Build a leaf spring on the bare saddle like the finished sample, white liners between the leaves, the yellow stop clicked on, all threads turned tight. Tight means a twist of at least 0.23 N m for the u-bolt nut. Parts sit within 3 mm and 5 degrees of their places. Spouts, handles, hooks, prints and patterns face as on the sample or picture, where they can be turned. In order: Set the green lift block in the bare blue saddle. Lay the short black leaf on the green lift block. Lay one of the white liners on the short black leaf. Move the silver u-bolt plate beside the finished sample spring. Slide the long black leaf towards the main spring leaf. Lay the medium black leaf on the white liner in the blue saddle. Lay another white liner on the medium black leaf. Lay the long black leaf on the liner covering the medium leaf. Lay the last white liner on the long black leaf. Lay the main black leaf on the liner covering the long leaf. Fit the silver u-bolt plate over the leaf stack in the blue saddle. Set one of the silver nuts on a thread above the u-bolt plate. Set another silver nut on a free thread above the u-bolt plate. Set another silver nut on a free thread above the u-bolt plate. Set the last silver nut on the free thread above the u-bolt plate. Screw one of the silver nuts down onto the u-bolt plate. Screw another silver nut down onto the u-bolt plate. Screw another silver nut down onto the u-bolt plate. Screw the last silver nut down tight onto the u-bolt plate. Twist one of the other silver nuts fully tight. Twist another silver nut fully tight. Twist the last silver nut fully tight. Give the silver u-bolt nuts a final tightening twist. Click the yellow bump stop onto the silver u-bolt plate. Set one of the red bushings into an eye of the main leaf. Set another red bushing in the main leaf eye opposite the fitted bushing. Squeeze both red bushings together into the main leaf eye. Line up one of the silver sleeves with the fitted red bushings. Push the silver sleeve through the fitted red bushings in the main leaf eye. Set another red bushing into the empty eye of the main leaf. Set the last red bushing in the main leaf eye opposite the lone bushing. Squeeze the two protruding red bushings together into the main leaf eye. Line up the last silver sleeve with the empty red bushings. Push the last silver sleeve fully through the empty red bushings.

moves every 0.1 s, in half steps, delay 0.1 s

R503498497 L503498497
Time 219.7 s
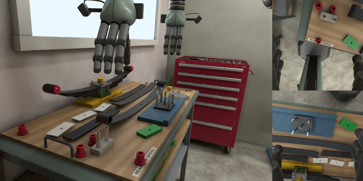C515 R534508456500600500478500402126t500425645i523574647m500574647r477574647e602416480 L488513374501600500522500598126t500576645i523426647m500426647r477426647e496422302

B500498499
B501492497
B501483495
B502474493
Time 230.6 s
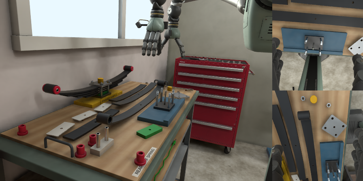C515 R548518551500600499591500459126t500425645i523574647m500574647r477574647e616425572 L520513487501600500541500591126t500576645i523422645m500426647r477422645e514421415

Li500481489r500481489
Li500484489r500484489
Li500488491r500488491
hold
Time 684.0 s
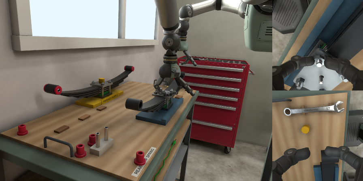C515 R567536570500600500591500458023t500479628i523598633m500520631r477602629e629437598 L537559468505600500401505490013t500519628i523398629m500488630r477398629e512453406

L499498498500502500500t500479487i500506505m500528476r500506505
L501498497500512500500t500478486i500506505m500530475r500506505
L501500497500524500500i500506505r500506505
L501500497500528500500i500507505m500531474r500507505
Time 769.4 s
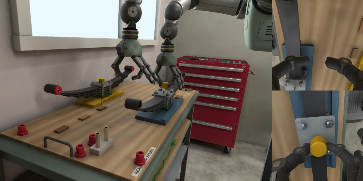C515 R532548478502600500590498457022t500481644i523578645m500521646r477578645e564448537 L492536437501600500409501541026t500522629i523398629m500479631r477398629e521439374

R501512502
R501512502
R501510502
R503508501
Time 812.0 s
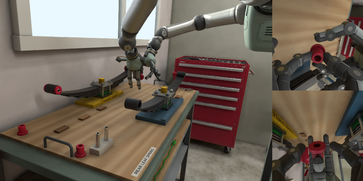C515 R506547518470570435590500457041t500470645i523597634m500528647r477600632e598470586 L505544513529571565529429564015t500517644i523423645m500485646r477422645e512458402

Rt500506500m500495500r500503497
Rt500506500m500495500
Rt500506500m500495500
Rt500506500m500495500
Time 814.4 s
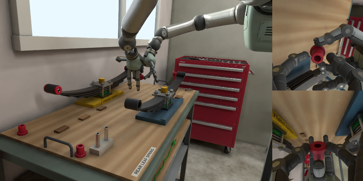C515 R506547518470570435590500457025t500478645i523585643m500521646r477583643e598470586 L505544513529571565529429564033t500526645i523408637m500476646r477405635e512458402

Li500492494r500493494
L499492494i500494495
L497484488r500499499
L495476480i500497498r500496496
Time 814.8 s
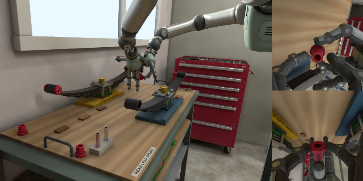C515 R506547518470570435590500457025t500478645i523585643m500521646r477583643e598470586 L504543512529571565529429564033t500526645i523402633m500475646r477401633e512457401

L493474475r500496496e502478486
Re494494496 L491474476i500496496e503478488
R504496500 L494478477497498499500r500498498e502488486
R518494505501508497500 L496484471493490499500i500498498e503490479
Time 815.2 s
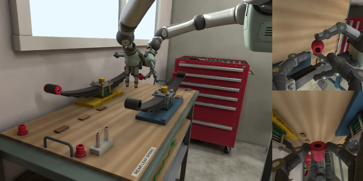C515 R506547518469570435590500457025t500478645i523585643m500521646r477583643e598469586 L502538507529571564529430565033t500526645i523398630m500475646r477401633e513453396

R535494510502516490500 L496492458487478495500r500498498e506486471
R557488518503528483500 L496494438481464491500
R573484524505536478500 L494496421473452490500
R584482525506542475500 L493494409469444490500r500498498
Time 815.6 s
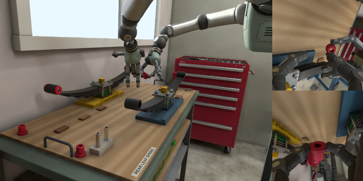C515 R517545522466575443580491440025t500478645i523585643m500521646r477583643e608468593 L500537494517579559506439579033t500526645i523397629m500475646r477403634e515449386

R587484526505544473500 L491494403466440489500
R589484530504546472500 L489494399466438487500
R589484531504546472500 L487494400466438487500
R589484530504546472500e544474515 L487496400466438487500e511472486
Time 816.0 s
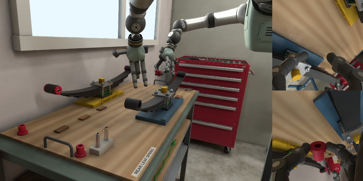C515 R536542529465584459551480416025t500478645i523585643m500521646r477583643e623464599 L497536472501591542462462584033t500526645i523397629m500475646r477405635e520444375

R588484528506546471500 L488496402466438487500
R588484528506546471500 L488494402464438488500
R589484530504546472500 L488496402464440488500
R587484530504546472500 L488496413468446488500
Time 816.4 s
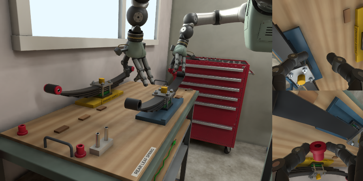C515 R556539536472592473514476404025t500478645i523585643m500521646r477583643e632459601 L494536450496599516424487564033t500526645i523397629m500475646r477405635e522440373

R587484530505546469500 L489496428473454490500
R589484530505546469500 L492498449481466493500
R586486529504546472500 L497500469487480495500e496490515
R575500525504540474500e521482502 L502498486
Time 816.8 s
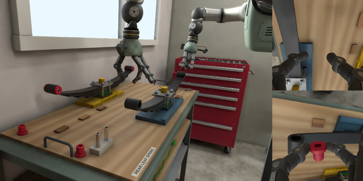C515 R575536543485598484475481405025t500478645i523585643m500521646r477583643e640456602 L492536438500600500410500543033t500526645i523397629m500475646r477405635e521438375

R560518521503530477500e506480499 L503496497498498501500
R536546512502518486500
R513564505502508495500
R497548503
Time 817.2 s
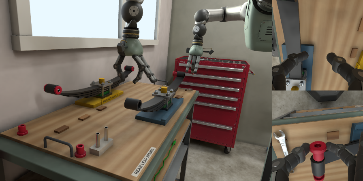C515 R584545546493599488458486410025t500478645i523585643m500521646r477583643e640457602 L492535437500600500409500542033t500526645i523397629m500475646r477405635e521437375

R489518505
L502498499
R501498497
hold
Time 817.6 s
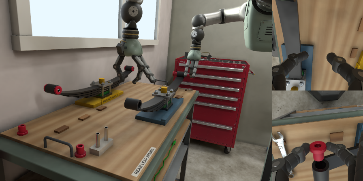C515 R582548547493599488458486410025t500478645i523585643m500521646r477583643e639458602 L492535437500600500409500542033t500526645i523397629m500475646r477405635e521437375

hold
hold
hold
R500500500
hold
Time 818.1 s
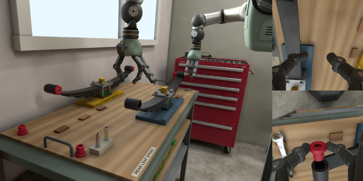C515 R582548547493599488458486410025t500478645i523585643m500521646r477583643e639458602 L492535437500600500409500542033t500526645i523397629m500475646r477405635e521437375

hold
hold
R498498501501500502500
R495496503
R490494502502500504500
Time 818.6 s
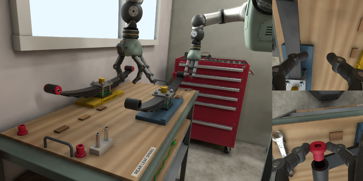C515 R581548547493599488458486410025t500478645i523585643m500521646r477583643e639458602 L492535437500600500409500542033t500526645i523397629m500475646r477405635e521437375

R486494504
R488496503
R491498504503500501500
R494498501508500498500e470488496
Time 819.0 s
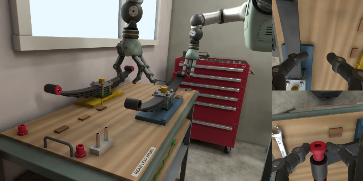C515 R578547548491599489459487410025t500478645i523585643m500521646r477583643e637457602 L492535437500600500409500542033t500526645i523397629m500475646r477405635e521437375

R496498500513500494500e447480489
R493498499516500492500e431468483
R493498499518500492500e427462481
R493498499521500493500e422462474
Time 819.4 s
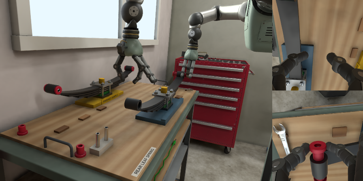C515 R577547548497600500458499409025t500478645i523585643m500521646r477583643e624451599 L492535437500600500409500542033t500526645i523397629m500475646r477405635e521437375

R493498499521500493500e421464468
R493498499516500492500e432468467
R496498500513500494500
R500498500e472480482
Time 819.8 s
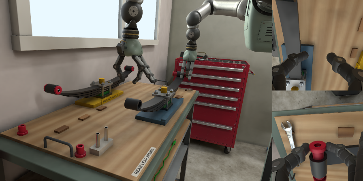C515 R577547548503599513459513410025t500478645i523585643m500521646r477583643e611445593 L492535437500600500409500542033t500526645i523397629m500475646r477405635e521438375

R502498499e489480490
R502498499
hold
hold
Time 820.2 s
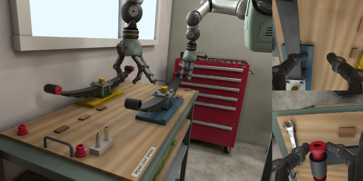C515 R577547548503599514459514410025t500478645i523585643m500521646r477583643e609442592 L492535437500600500409500542033t500526645i523397629m500475646r477405635e521438375

Rt500506498i500502499m500492498
R502498499502500499500t500499500i500501500m500499500
Rm500501500
hold
Rt500499500i500499500m500501500
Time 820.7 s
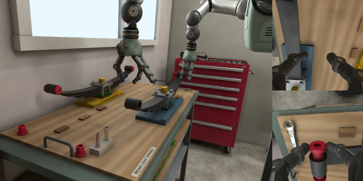C515 R577547548503599514459514410029t500476645i523585643m500523646r477583643e609442592 L492535437500600500409500542033t500526645i523397629m500475646r477405635e521438375

Rt500499500i500501500m500501500r500501499
Rt500494500i500502499m500505500r500504498
Rt500492499i500510494m500508500r500511493
Ri500510493m500506500r500512492
Rt500496499i500507495m500503500r500510493
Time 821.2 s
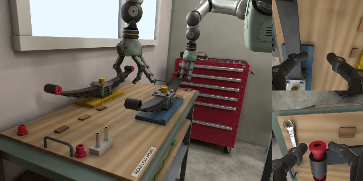C515 R577547548503599514459514410042t500470645i523591638m500529646r477592638e609442592 L492535437500600500409500542033t500526645i523397629m500475646r477405635e521438375

Rt500499500i500510492r500509493
Ri500508494r500507494
R501488502498494501500i500507494
R499468503498484501500r500504496e513474500
